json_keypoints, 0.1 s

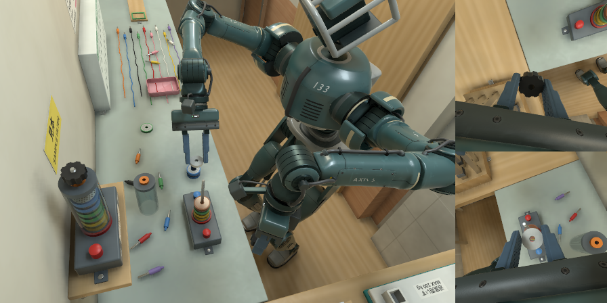R 532 70 255, 25 56 -79, 91 -41 0, 33. L 525 326 256, 19 4 -98, -74 -65 -17, 35. Base. Camera 788 509 856, -42 -52 -74, -84 54 9
{"right": {"points": [502.3, 3.6, 350.7, 508.1, 81.0, 255.4, 556.4, 59.4, 255.5]}, "left": {"points": [502.2, 321.0, 373.7, 505.0, 307.8, 251.3, 545.9, 343.7, 260.8]}, "base": [0.0, 0.0, 0.000]}

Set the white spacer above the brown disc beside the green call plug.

{"right": {"points": [490.4, -38.9, 329.9, 509.8, 35.1, 234.5, 549.3, 10.1, 234.6]}, "left": {"points": [502.2, 320.6, 374.1, 518.0, 319.0, 254.7, 533.0, 332.1, 258.2]}, "base": [-0.1, 0.0, 0.000]}
